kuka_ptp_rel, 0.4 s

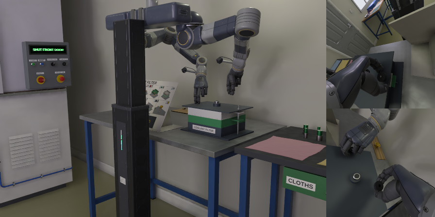R joints 85 97 -111 119 103 -34 -27, 373 -242 1078, 0 0 -100, 65 76 0, 23, tips 15 25 125, 24 64 126, 6 64 125, -10 43 56, -22 42 51. L joints 4 97 -126 86 -31 49 85, 317 -53 1018, -1 1 -100, 78 63 0, 45, tips 15 -17 124, 24 -76 125, 6 -77 126, -10 -40 66, -22 -39 59. Torso joints 731. Base. Camera -962 -1181 1270, 66 73 -17, 74 -67 -1

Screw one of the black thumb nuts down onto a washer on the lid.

R: PTP_REL {A1 0.00, A2 -0.05, A3 0.00, A4 -0.08, A5 0.05, A6 -0.04, A7 -0.09}
R: GRIP(8.3)
L: PTP_REL {A1 3.18, A2 6.14, A3 -6.64, A4 13.05, A5 3.76, A6 -26.75, A7 20.10}
L: GRIP(45.2)
